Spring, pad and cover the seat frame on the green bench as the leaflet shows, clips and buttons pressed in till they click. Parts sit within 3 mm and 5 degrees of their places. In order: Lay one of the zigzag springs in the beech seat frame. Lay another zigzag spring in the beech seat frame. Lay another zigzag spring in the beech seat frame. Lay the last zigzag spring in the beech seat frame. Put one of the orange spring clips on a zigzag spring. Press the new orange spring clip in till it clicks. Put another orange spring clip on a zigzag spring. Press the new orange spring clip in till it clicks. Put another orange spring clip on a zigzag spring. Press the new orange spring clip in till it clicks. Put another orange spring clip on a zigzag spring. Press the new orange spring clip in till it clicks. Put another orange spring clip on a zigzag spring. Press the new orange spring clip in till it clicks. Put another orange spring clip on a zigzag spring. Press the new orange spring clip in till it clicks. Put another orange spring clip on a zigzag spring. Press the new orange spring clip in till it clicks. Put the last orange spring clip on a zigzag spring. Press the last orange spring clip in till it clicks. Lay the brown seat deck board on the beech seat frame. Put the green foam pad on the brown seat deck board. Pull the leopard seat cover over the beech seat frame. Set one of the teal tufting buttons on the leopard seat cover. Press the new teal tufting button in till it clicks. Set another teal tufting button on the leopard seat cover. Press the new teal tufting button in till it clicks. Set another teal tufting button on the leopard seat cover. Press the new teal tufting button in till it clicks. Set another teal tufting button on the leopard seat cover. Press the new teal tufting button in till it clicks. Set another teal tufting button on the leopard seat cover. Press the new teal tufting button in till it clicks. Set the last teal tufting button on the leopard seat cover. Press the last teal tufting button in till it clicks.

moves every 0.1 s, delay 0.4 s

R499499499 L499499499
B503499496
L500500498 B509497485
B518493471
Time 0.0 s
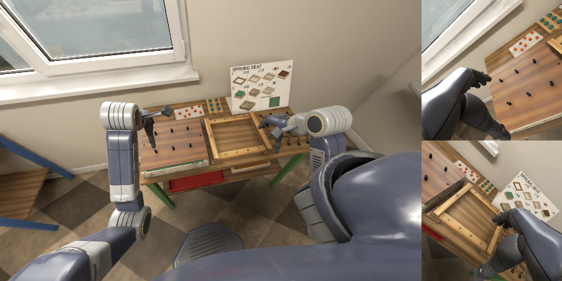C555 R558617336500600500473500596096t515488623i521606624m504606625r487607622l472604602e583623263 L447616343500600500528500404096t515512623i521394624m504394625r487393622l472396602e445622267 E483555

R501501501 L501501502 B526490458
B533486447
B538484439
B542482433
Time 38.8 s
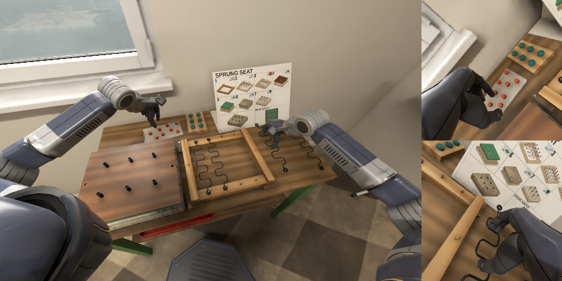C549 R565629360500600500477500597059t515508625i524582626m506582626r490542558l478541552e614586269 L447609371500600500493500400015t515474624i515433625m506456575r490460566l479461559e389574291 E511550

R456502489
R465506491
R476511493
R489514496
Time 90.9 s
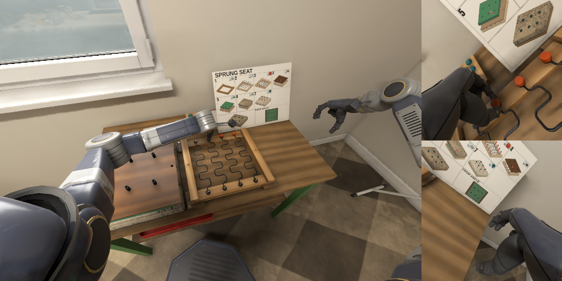C549 R620608365500600500477500597072t515503625i523590626m506591626r490540566l479539560e621573265 L501640376500600500504500400006t515469624i516441626m506455563r490457556l478458551e429589319 E511550

L499489498500501500500t500502500i500497500m500500502r500501502l500501501
L499488501t500499500m500501505r500502504l501502503
L499490505t500499500i500498500m500501504r501503505l501502506
L499493509m500501507r500501506l500501504e504492505
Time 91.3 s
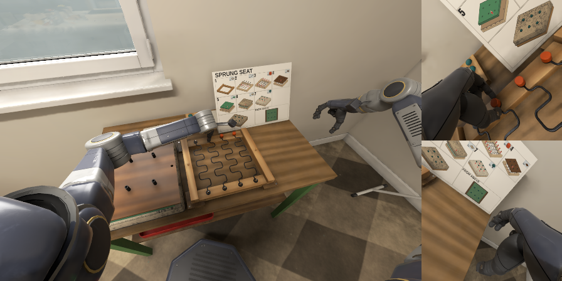C549 R620608365500600500477500597072t515503625i523590626m506591626r490540566l479539560e621573265 L501640376500600500504500400012t515472624i515437626m506455563r490457556l478458551e429589319 E511550

L499497511m500500504
L499501508m500499504r500499503l500500502
L500503503m500500502r500500502
L499506501m500500502r500500502
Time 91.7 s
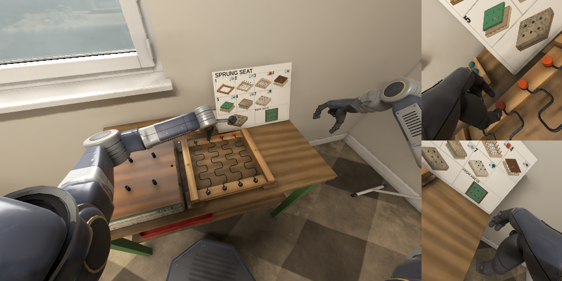C549 R620608365500600500477500597072t515503625i523590626m506591626r490540566l479539560e621573265 L501636377500600500503500400014t515474624i515434626m506456567r490459560l478460554e428588320 E511550

L499509500m500500502l501500501
L499511499m500500502r500501501
L499516499
L498519499t500500501l500501501
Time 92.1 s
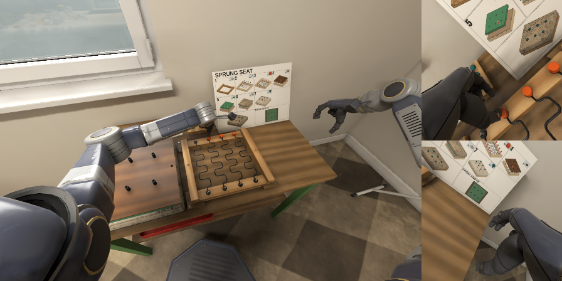C550 R620608365500600500477500597072t515503625i523590626m506591626r490540566l479539560e621573265 L501636381500600500503500400014t515473624i515433626m507456572r490459564l478460558e430586320 E511550

L498522499
L497523500t502500502
L497521499
L496514499t503500502
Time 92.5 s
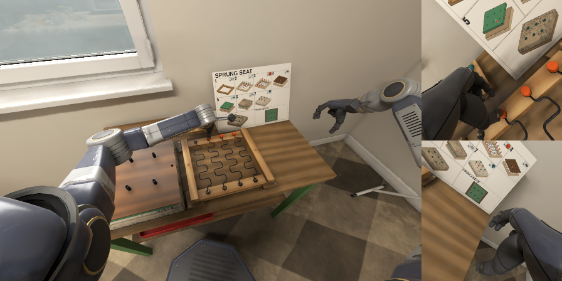C549 R620608365500600500477500597072t515503625i523590626m506591626r490540566l479539560e621573266 L501638382500600500503500400014t514474623i515433626m507457574r490460566l479460558e430588321 E511550

L497505499e498499500
L497499498t503501501e498496501
L498493496
L499492490
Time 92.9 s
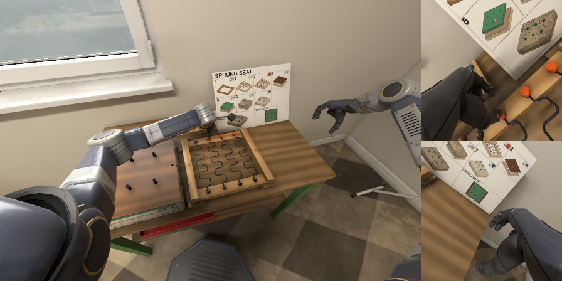C549 R621608366500600500477500597072t515503625i523590626m506591626r490540566l479539560e621573267 L502638383501600499503499400014t513473624i515433626m507457574r490460566l478461559e431588322 E511550

L500495486t499500500
L500501488t499500499
L499505492
L499510496
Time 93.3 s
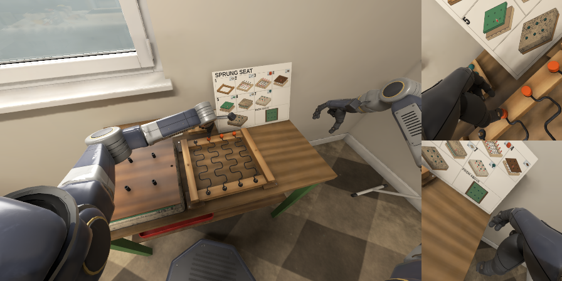C550 R620609365500600500477500597072t515503625i523590626m506591626r490540566l479539560e621573265 L501637380500600499503499400014t516474625i515433626m507457574r490460566l478461559e430586320 E511550

L499513499t499500500
L499509499
hold
hold
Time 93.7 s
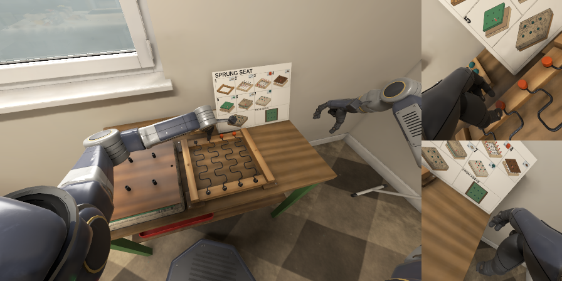C549 R620608365500600500477500597072t515503625i523590626m506591626r490540566l479539560e621573265 L501637376500600500503500400014t516473624i515433626m507457574r490460566l478461559e428588319 E511550

hold
Lt500495500i500505500
hold
Lt500495500i500505500
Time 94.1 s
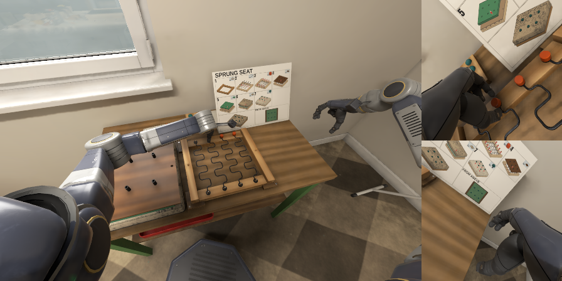C549 R620608365500600500477500597072t515503625i523590626m506591626r490540566l479539560e621573265 L501641376500600500503500400014t515474624i515433626m507457574r490460566l478461559e428590318 E511550

Lt500495500i500506500
Lt500495500i500506500
Lt500498499i500503499
Lt501494498i501506498m500500499r500500499l501500499
Lt501489496i502510496m500500497r500500497l501500497
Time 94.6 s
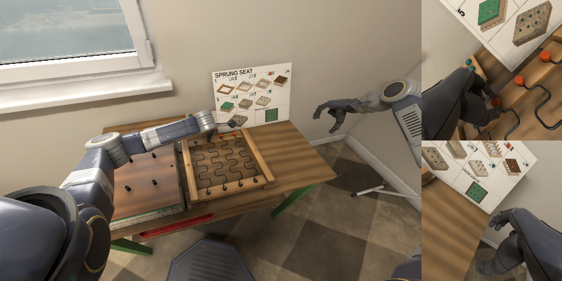C549 R620608365500600500477500597072t515503625i523590626m506591626r490540566l479539560e621573265 L501640376500600500503500400008t515470624i515437626m507457574r490460566l478461559e428590318 E511550

L500499499t501488496i502511496
L500498499t501488496i502512496m500500497r500500497l501500497
L499496499t501488497m500500497r500500497
Lm500500497l501499498
L500496500m500500497r500500497l500500498
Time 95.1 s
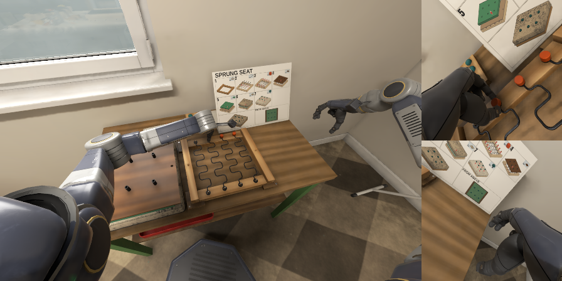C549 R620609365500600500477500597072t515503625i523590626m506591626r490540566l479539560e621573265 L501640376500600500503500400005t515468624i515440626m507456574r490460565l479461559e428590318 E511550

hold
Lm500500497r500499497l500500498
hold
L499498499m500500497l500499499
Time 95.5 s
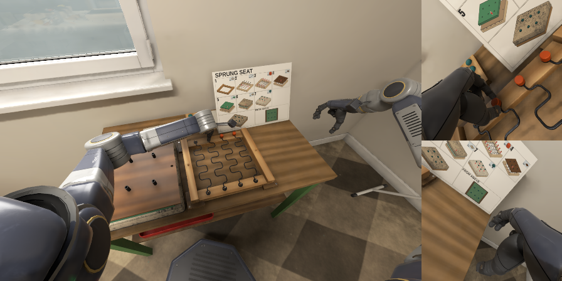C550 R620609365500600500477500597072t515503625i523590626m506591626r490540566l479539560e621573265 L501640375500600499503499400004t515467624i516440626m507456569r490460561l479461555e428590318 E511550

Lt501494498i501506498m500500499
L499500499t500499500i500499500m500500502r500501501l500500501
Lt500501500i500498500m500500502
Lt500503500i500498500
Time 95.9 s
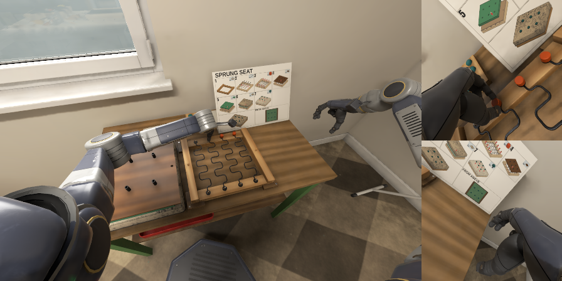C550 R620608365500600500477500597072t515503625i523590626m506591626r490540566l479539560e621573265 L501640376500600500503500400005t515468625i516440625m507456566r490460558l479461553e428589318 E511550

L499497499t500504500i500497500
L500493499t500505500i499495500m500500502r500500502l500500502
L494488502t500503500r500500503e495492502
L483482506m500500502e488488501
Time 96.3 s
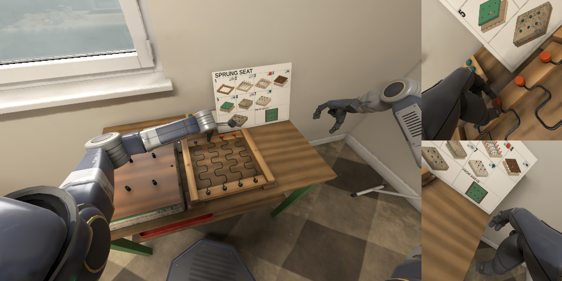C549 R620608365500600500477500597072t515503625i523590626m506591626r490540566l479539560e621573265 L501640376500600500503500400007t515469625i516438626m507456566r491460559l479460553e428590318 E511550

L469483511m499500502r500500502l500500502e480491495
L458491516m499500502r500500502e475496489
L452498519m500500502r500500502l500500502e473498486
L450500519m500500502r500500502e475498486
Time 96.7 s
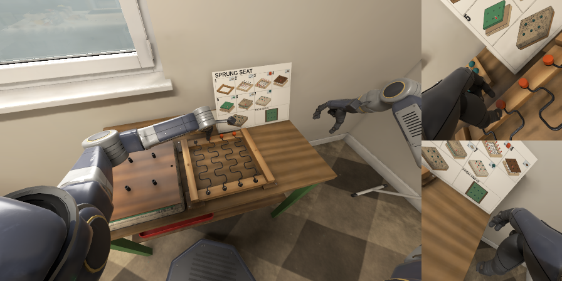C549 R620609365500600500477500597072t515503625i523590626m506591626r490540566l479539560e621573265 L500637376500600500503500400014t515474625i515434626m507456568r491461560l478460555e427588319 E511550

L452501518m500500502r500500502l500500502e479498487
L456501518m500500502e483498488
L460503516m500500502r500499502l501500502e487499490
L466506513m500500502e491501492
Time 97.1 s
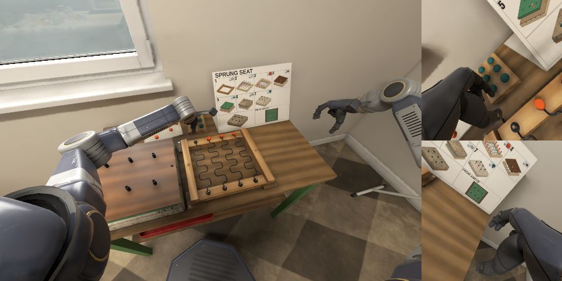C549 R620608365500600500477500597072t515503625i523590626m506591626r490540566l479539560e621573265 L481633385500600500503500400015t515474625i515433626m506456571r491461563l478461557e417585315 E511550

L471509511e494502494
L474510509
L478509508
L483507506
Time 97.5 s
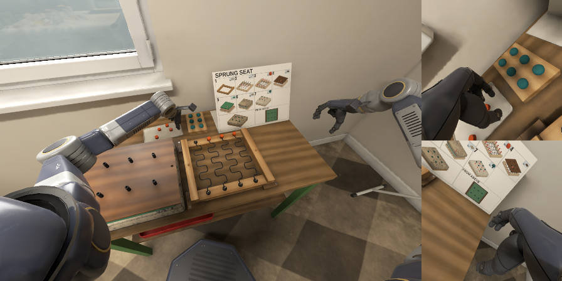C549 R621608365500600500477500597072t515503625i523590626m506591626r490540566l479539560e621573265 L462634393500600499503499400015t515474625i515433626m506457573r491460566l479461559e408584310 E511550

L489505503
hold
hold
hold
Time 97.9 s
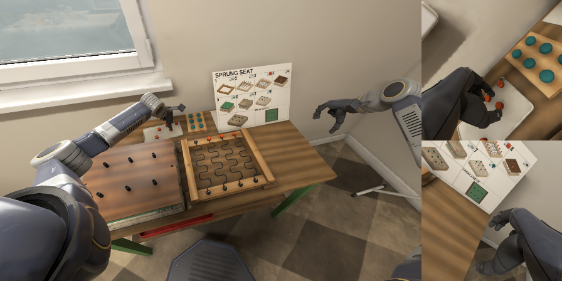C549 R621608365500600500477500597072t515503625i523590626m506591626r490540566l479539560e621573265 L452638397500600500503500400015t515474625i515433626m506457574r491460566l479461560e406585307 E511550

hold
hold
L501499499
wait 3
L500506499
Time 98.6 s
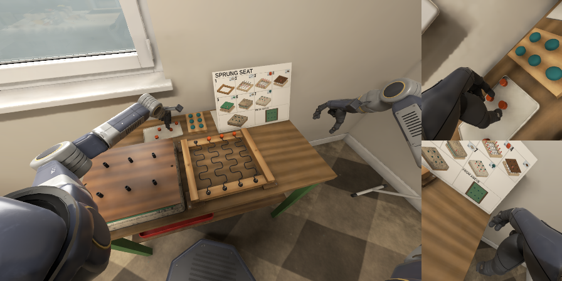C549 R620608365500600500477500597072t515503625i523590626m506591626r490540566l479539560e621573265 L450639398500600500503500400015t515474625i515433626m506457574r491460566l479461560e406586306 E511550

L500512499
L500513499
L500510499
L500508499
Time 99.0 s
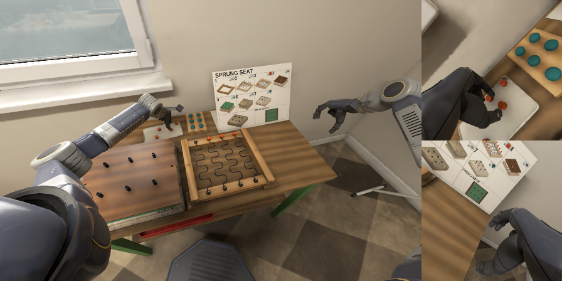C549 R620608365500600500477500597072t515503625i523590626m506591626r490540566l479539560e621573265 L450640398500600500503500400015t515474625i515433626m506457574r491460566l479461560e406586306 E511550

L500506499
L500503499
hold
hold
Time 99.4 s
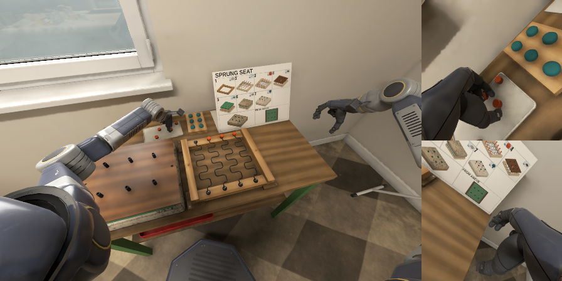C549 R621608365500600500477500597072t515503625i523590626m506591626r490540566l479539560e621573265 L450645398500600500503500400015t515474625i515433626m506457574r491460566l479461560e407589306 E511550

Lt500494500i500505500
L500500499i500506500
Lt500494500i500507500
Lt500494500i501507500
Lt500499499i500504499
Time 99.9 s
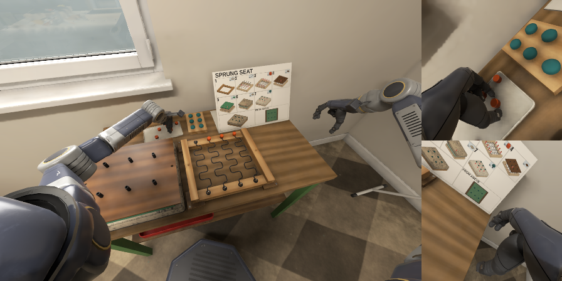C549 R620608365500600500477500597072t515503625i523590626m506591626r490540566l479539560e621573265 L450647398500600500503500400015t515474625i515433626m506457574r491460566l479461560e407590306 E511550

L499501499t501495498i501507498r499500499
Lt501490496i502510496m500500497r499500497l500500498e500497502
Lt501487496i502512496
L500496498m500500497r500500497l501500497
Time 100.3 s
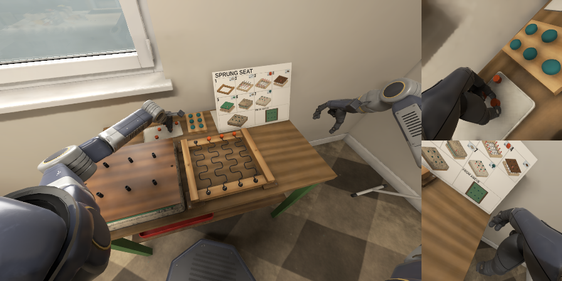C549 R620608365500600500477500597072t515503625i523590626m506591626r490540566l479539560e621573265 L450646398500600500503500400006t515468625i515438627m506457574r491460566l479461560e407590306 E511550

L500491498m500500497r500500497
L501483498t501492498i501508498m500500497l501500498
L506478495t501495499i501505499m500500497r500500497l500500498
L518477486m500500497l500500498
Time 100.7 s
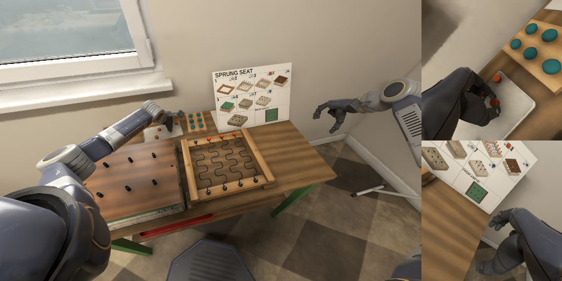C549 R620608365500600500477500597072t515503625i523590626m506591626r490540566l479539560e621573265 L450647398500600500503500400004t515467624i516440625m506456572r490460564l479460558e407589306 E511550

L531478476r500499498l500499498e500494503
L539483471e504496506
L542489470t501493499i501506498r500498499e509500508
L542496469500500500500t501492498i501508497m500500499e512503509
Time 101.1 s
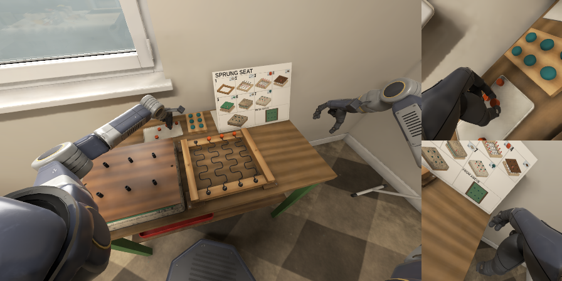C549 R621608365500600500477500597072t515503625i523590626m506591626r490540566l479539560e621573265 L452640397500600500503500400005t515468624i516440626m507456568r490460561l479460555e406587306 E511550

L541500470t501491497i501509497m500499498r500499498l500500499e514505509
L535504474t501490497i501509497l500499498e516507509
L527508479t501491497i501508497m500499498r500499498e514507507
L517510486t501492498i500507498
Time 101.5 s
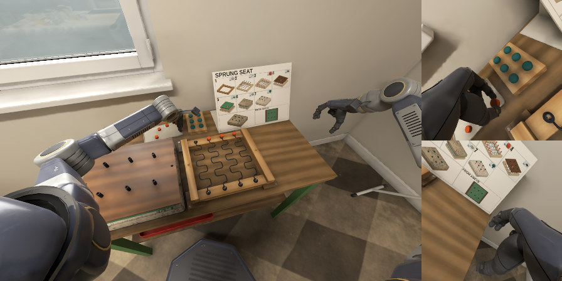C549 R620608365500600500477500597072t515503625i523590626m506591626r490540566l479539560e621573265 L470633384500600500503500400005t515468625i516440626m507456566r490459559l479459553e407586308 E511550

L509509493t501495499i500505499m500501500
L504506497m500501502r500500501l501501501
Lr500501502l501501502
Lm500500502
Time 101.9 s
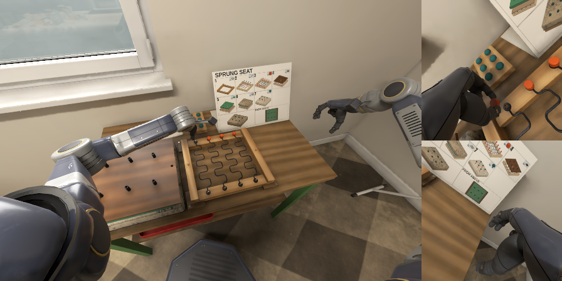C549 R620608365500600500477500597072t515503625i523590626m506591626r490540566l479539560e621573265 L484635373500600500503500400005t515467624i516440625m507455564r490458557l478458552e413588311 E511550

L499499499
hold
hold
hold
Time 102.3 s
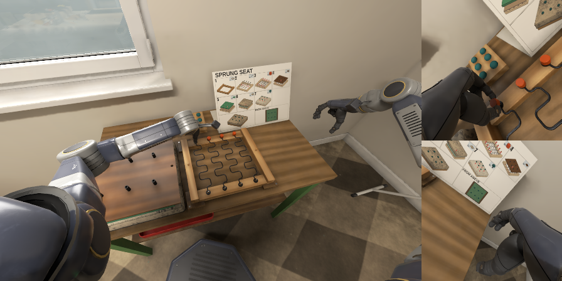C549 R620608365500600500477500597072t515503625i523590626m506591626r490540566l479539560e621573265 L485638372500600500503500400005t515468624i515440626m507456565r490458558l479459553e415590311 E511550

hold
L499499499
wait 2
L499500500
hold
L500500499
L501501499
L500502499
L499503499
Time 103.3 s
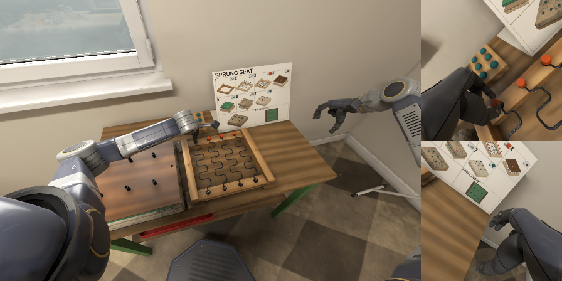C549 R620608365500600500477500597072t515503625i523590626m506591626r490540566l479539560e621573265 L485637372500600500503500400005t515468624i515440626m507456566r490458559l479459553e414590311 E511550

L499504499
L499504499
L499503499
L499502499
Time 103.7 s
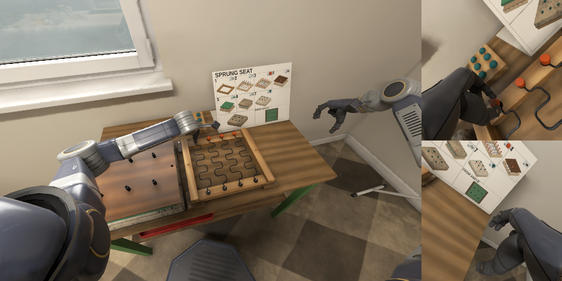C549 R620608365500600500477500597072t515503625i523590626m506591626r490540566l479539560e621573265 L485638372500600500503500400005t515468624i515440626m507456566r490458559l479459553e414590311 E511550

hold
hold
L499501500t500496499i501504499r500500501
Lt500499500i500501500r500500501
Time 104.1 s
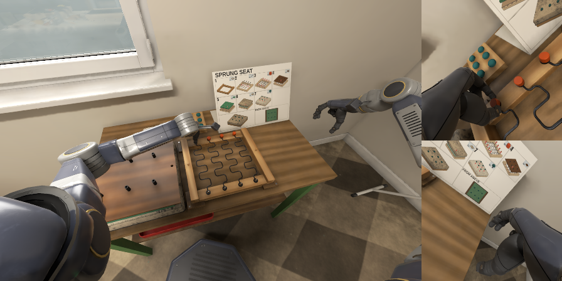C549 R620608365500600500477500597072t515503625i523590626m506591626r490540566l479539560e621573265 L485640372500600500503500400005t516468624i515440626m507456566r490458559l479459553e415591310 E511550

Lt500501500i500499500r500500499
Lt500502500i500498500r500500499
L499499499t500503500i499496500
L499497499t500505500i499495500
L499493499t499505500i499495500m500501503r500501503l500501502
L499490499t499503500m500501505r500501504l500501504
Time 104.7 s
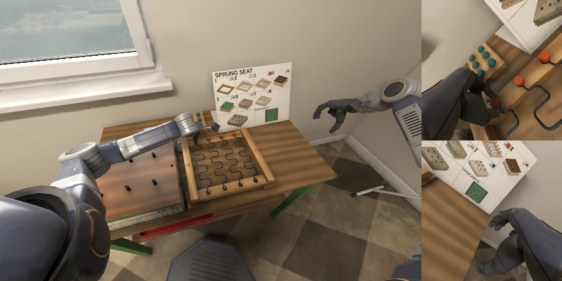C549 R620608365500600500477500597072t515503625i523590626m506591626r490540566l479539560e621573265 L485640372500600500503500400006t516469625i516439626m507456566r490458559l479459553e415592311 E511550

L499489502t499501500m500500505r500501504
L499490505m499500504r499500504l500501504
L499494508r499500502l500500502e503492506
L499497510m500500502r500500502l500500502
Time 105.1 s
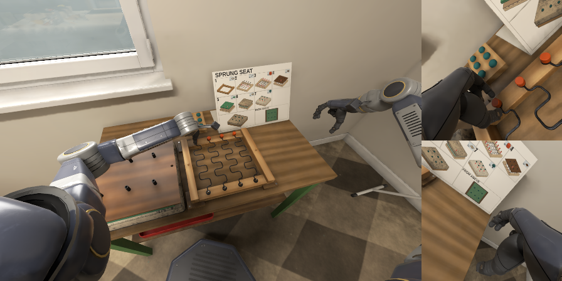C549 R620608365500600500477500597072t515503625i523590626m506591626r490540566l479539560e621573265 L485639372500600500503500400014t515474625i515433626m507456568r491459560l479460555e414591310 E511550

L499500508r500500502
L499503504
L500506501
L500509500
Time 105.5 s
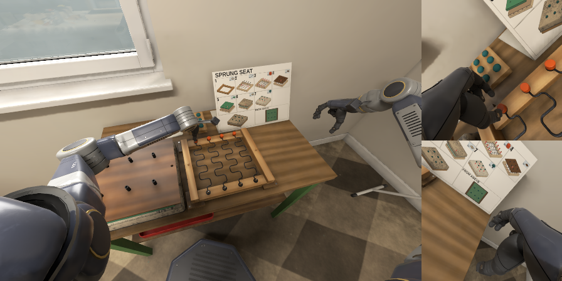C549 R620608365500600500477500597072t515503625i523590626m506591626r490540566l479539560e621573265 L485635375500600500503500400015t515474625i515432626m506457573r490460564l478461559e415589312 E511550

L499511499
L499515499t500499500
L498519499t501499500
L498522499
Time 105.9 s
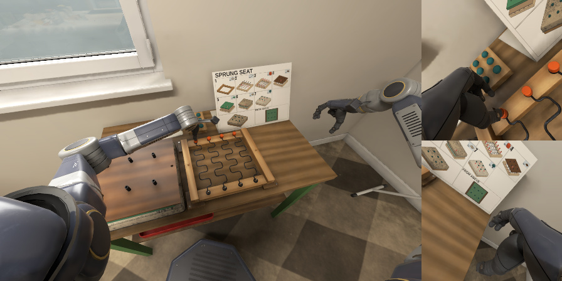C549 R620608365500600500477500597072t515503625i523590626m506591626r490540566l479539560e621573265 L485637377500600500503500400015t515475625i515432626m507457574r490460566l478461560e416589313 E511550

Lt502499501
hold
L497513500t503499501
L497505499e499499500
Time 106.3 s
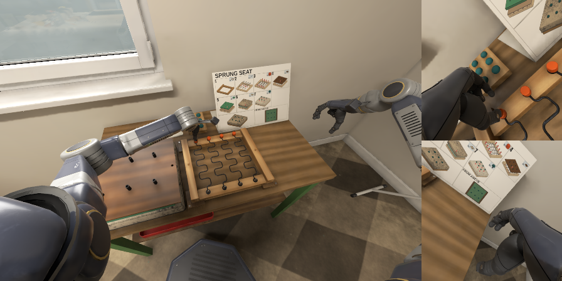C549 R621608366500600500477500597072t515503625i523590626m506591626r490540566l479539560e621573267 L485638379501600500503500400015t514474624i515432626m507457574r490460566l478461560e416590314 E511550

L498498498t503499501
L499492496
L500491491
L499494487t499500500
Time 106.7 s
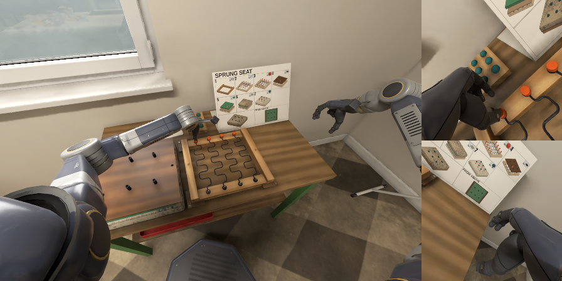C549 R621609366500600500477500597072t515503625i523590626m506591626r490540566l479539560e621573267 L485638378500600499503499400015t514474624i515432626m507457574r490460566l478461560e416590314 E511550

L500501488
L500506492
L499511495
L499513498
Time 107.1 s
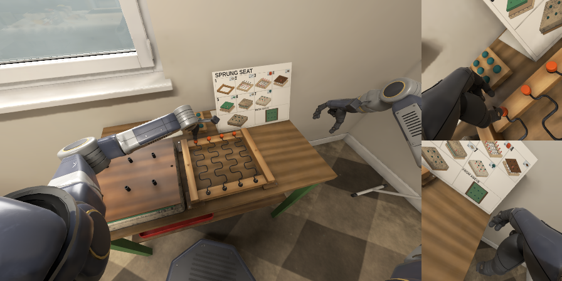C550 R620608365500600500477500597072t515503625i523590626m506591626r490540566l479539560e621573265 L485635375500600500503500400014t517473625i515432626m507457574r490460566l478461560e415589312 E511550

L500508499
L500502499
hold
hold
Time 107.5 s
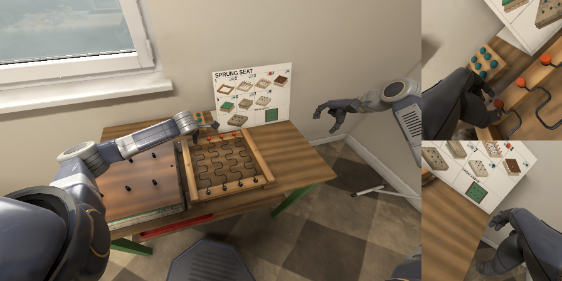C549 R620608365500600500477500597072t515503625i523590626m506591626r490540566l479539560e621573265 L485639372500600500503500400014t515473625i515432626m507457574r490460566l478461560e414591310 E511550

Lt500495500i501508500
hold
Lt500495500i501508500
Lt500495500i501506500
Lt500497499i501505498
